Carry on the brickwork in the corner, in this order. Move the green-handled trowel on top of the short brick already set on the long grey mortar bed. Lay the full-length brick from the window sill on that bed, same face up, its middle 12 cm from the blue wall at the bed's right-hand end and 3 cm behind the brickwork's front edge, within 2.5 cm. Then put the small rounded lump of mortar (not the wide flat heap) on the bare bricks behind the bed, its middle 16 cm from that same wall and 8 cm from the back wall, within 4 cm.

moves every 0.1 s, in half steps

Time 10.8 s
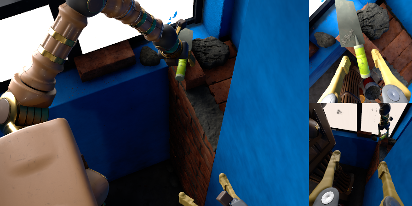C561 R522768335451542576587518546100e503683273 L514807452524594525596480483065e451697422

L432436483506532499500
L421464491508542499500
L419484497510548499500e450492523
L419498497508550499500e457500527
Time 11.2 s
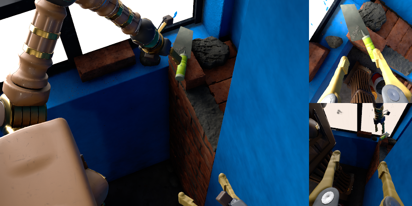C561 R522768335451542576587518546100e503683273 L502801451531592522589480460065e439688422

L419502497508550499500e453508533
L417504497508548499500e446514542
L415508499510548501503e437522549
L410514502510548501500e437526551
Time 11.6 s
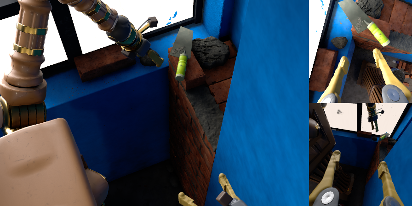C561 R522768335451542576587518546100e503683273 L489800452537591517574482435068e428685424

L404526502510548501506e496512517
L397532513512546499500e544510495
L390540524518544500506
L389552536520540502500
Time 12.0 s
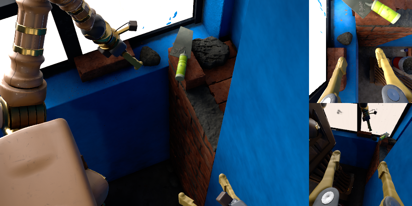C561 R522768334451542576587518546100e503683273 L472805455541590514555488417078e427684423

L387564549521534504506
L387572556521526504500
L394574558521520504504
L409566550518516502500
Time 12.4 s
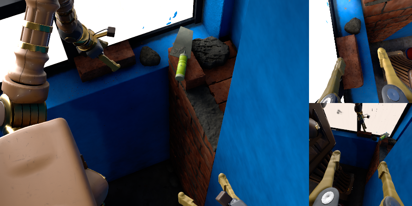C561 R522768335451542576587518546100e503683273 L455817465542589518541498409088e429693431

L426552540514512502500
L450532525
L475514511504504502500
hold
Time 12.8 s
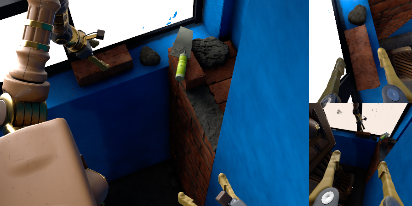C561 R522768335451542576587518546100e503683273 L447823469543588520537503407088e428701438

hold
L496500498
hold
L496516498500498500507
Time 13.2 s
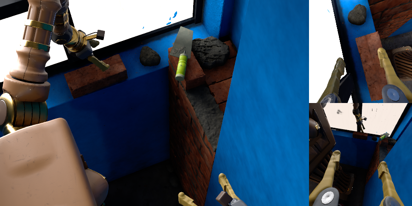C561 R522768335451542576587518546100e503683273 L447823469542588520537503407088e428701438

L498546498498498498500
L500568498498498498505
L506572501
L498498498
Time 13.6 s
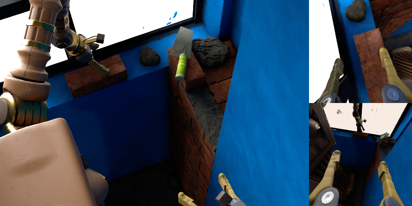C561 R522768335451542576587518546100e503683273 L447828469543588519538502407096e428706441

hold
hold
R496498498
hold
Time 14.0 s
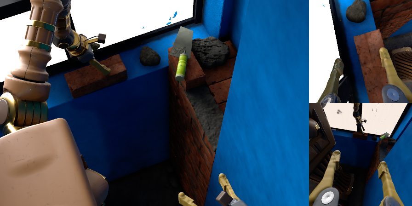C561 R522768335451542576587518546100e503683273 L447828469543588519538502408096e428706441

hold
L493488493
L486468485
L476466464
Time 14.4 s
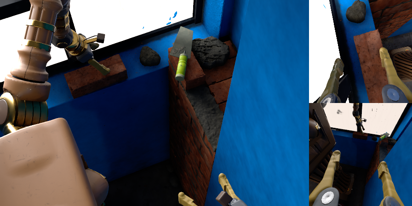C561 R522768335451542576587518546100e503683273 L447825468543588520538502408096e428704440

L465482441500498500500
L462504428
L464514429
L472512447500498500500
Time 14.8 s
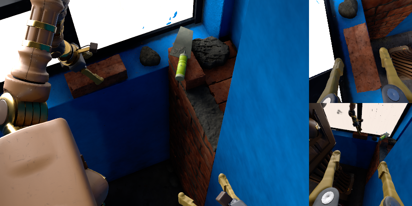C561 R522768335451542576587518546100e503683273 L441825457543588520539502408096e430703438

hold
hold
hold
hold
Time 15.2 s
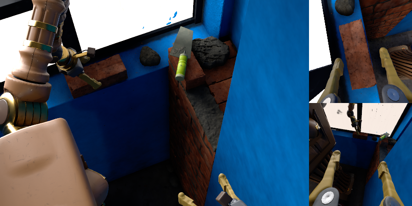C561 R522768335451542576587518546100e503683273 L440826455542588521540502408096e430704439

hold
L496502500
L501522512
L507546523
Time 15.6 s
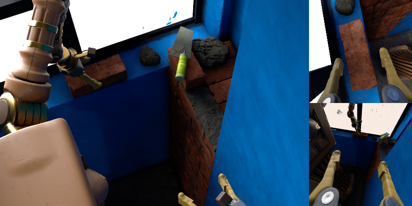C561 R522768334451542576587518546100e503683273 L440828456542588520540502408096e430705440

L511558529
R496500500 L515556523
L516546514
L515538508
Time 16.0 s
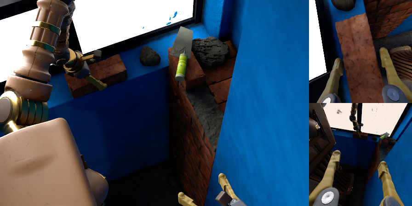C561 R522768335451542576587518546100e503683273 L444837460542588520540502408096e431714444

L509524505
hold
L498502500
hold
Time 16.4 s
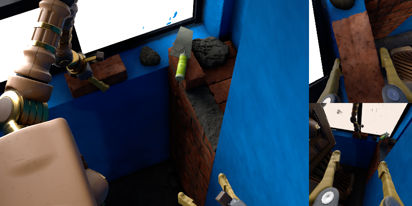C561 R522768335451542576587518546100e503683273 L445840460542588520540502408096e432717445

hold
hold
hold
L498498498500500500470
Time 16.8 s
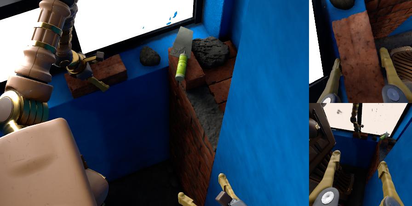C561 R522768335451542576587518546100e503683273 L445840460542588520540502408096e432717445

hold
hold
hold
hold
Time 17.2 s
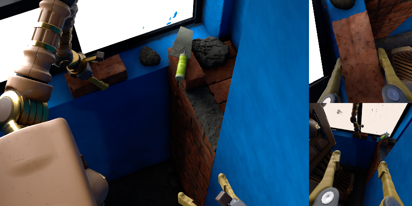C561 R522768335451542576587518546100e503683273 L445840460542588521540502408085e432717445

hold
L498494498
L501470490
L504444481
L505422475
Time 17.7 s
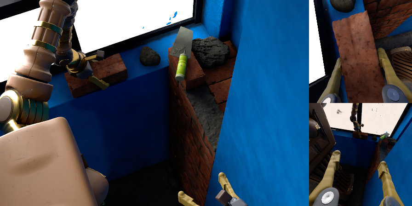C561 R522768335451542576587518546100e503683273 L446836459542588520540502408085e432714444

L503410472
L500434480
L497460490
L496484496
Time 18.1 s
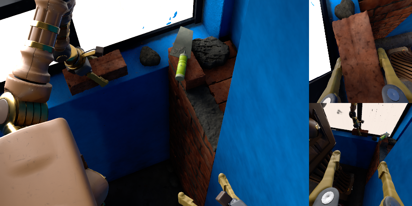C561 R522768335451542576587518546100e503683273 L446827456542588520540502408085e433704438

hold
hold
hold
hold
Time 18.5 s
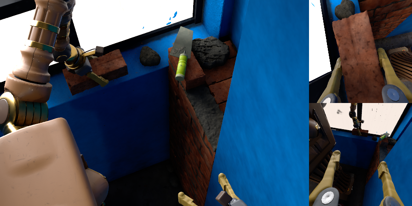C561 R522768335451542576587518546100e503683273 L446827456543588521540502408085e432704438

L506484483500512500500
L517478468500524500500
L531470450500536500500
L536468440500542502500
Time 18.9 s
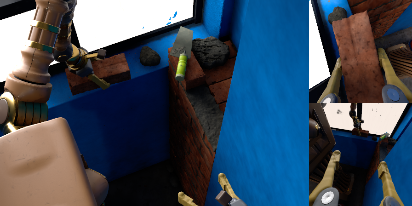C561 R522768335451542576587518546100e503683273 L450824451545588514527502404085e433702437

L539466437500546500500
L539466437500548500500
L537466438500548500500
L537466436500548500500
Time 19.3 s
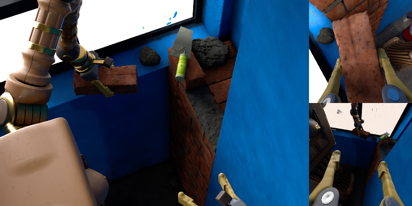C561 R522768335451542576587518546100e503683273 L458820441547588502499502400085e437697432

L539466435500548500500
L543468433498548500500
L545472435498548500500
L549472434500548500500
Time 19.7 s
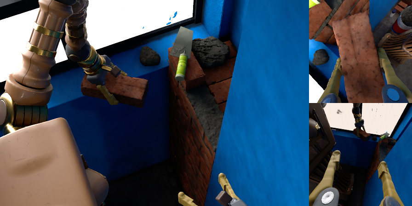C561 R522768335451542576587518546100e503683273 L466816431545588488471501404085e439693426

L553476436500548500500e556498458
L559478435500548500500e565502453
L565482435500548500500e573508450
L569484434500548500500e576514443
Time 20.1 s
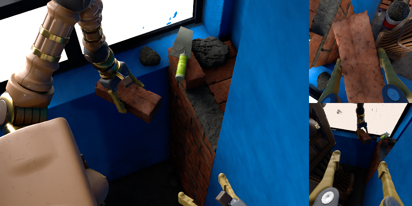C561 R522768335451542576587518546100e503683273 L477814421539589475445501417085e446690420

L575486434500548500500e584520437
L579488433500548498500e591526428
L583488433500548498500
L583490435502548498500
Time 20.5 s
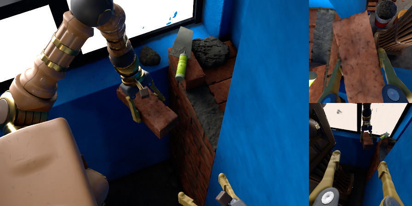C561 R522768335451542576587518546100e503683273 L491814410531588465423501436085e457691410

L588492436502548500500
L592494442502546500500
L600498459500538500500
L607500480500530498500
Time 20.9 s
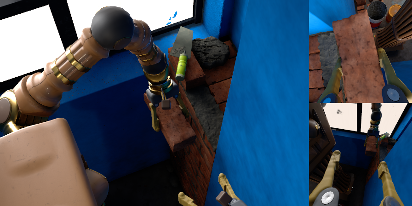C561 R522768335451542576587518546100e503683273 L508815401520588458409501458085e468696398

L605506505500518498500e571588470
L601508523
L596508536
L595508540
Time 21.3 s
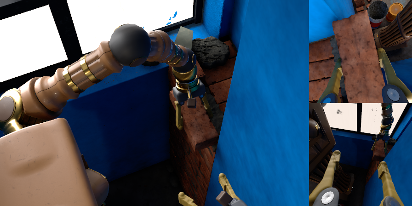C561 R522768335451542576587518546100e503683273 L526818404517588456407500464085e477707394

L583512539
L568518533
L541522524
L518520514
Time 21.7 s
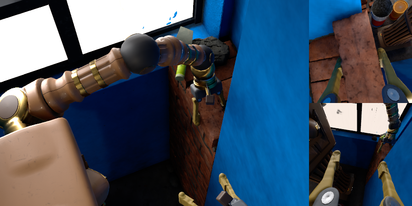C561 R522768335451542576587518546100e503683273 L538823408517588456407500464085e481718396

L501510508
hold
hold
hold
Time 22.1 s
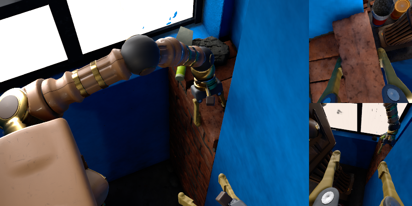C561 R522768335451542576587518546100e503683273 L538824409518588456407501464085e482721397

L494502501502500500513
L494502501
hold
hold
